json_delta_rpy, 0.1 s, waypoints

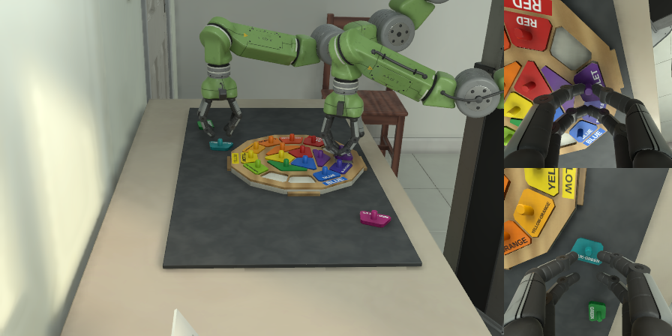R 649 -321 57, 0 0 -100, 96 -27 0, 27, tips 18 -22 147, 18 22 147, -18 21 146, -18 -21 147. L 435 -65 60, 0 0 -100, -68 73 0, 6, tips 18 11 145, 18 -11 145, -18 -5 143, -18 5 143. Base. Camera 1261 1057 632, -42 -81 -42, -89 45 2

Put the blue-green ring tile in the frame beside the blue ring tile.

{"right": {"position": {"x": -0.5, "y": 1.1, "z": 0.7}, "rotation": {"roll": 0.0, "pitch": -0.1, "yaw": -0.8}, "thumb": {"thumb_x": 0.0, "thumb_y": -0.1, "thumb_z": 0.0}, "index": {"index_x": 0.0, "index_y": 0.4, "index_z": -0.1}, "middle": {"middle_x": 0.0, "middle_y": 0.1, "middle_z": -0.1}, "ring": {"ring_x": 0.0, "ring_y": -0.1, "ring_z": 0.0}}, "left": {"position": {"x": 0.2, "y": 1.1, "z": -0.7}, "rotation": {"roll": 0.3, "pitch": 0.4, "yaw": -0.2}, "grip": 0.00, "thumb": {"thumb_x": 0.0, "thumb_y": -22.9, "thumb_z": -12.9}, "index": {"index_x": 0.0, "index_y": 30.1, "index_z": -17.1}, "middle": {"middle_x": 0.0, "middle_y": 26.1, "middle_z": -16.1}, "ring": {"ring_x": 0.0, "ring_y": -26.1, "ring_z": -16.2}}, "base": {"forward": 0.2, "left": -0.5, "turn_left": 0.0}}
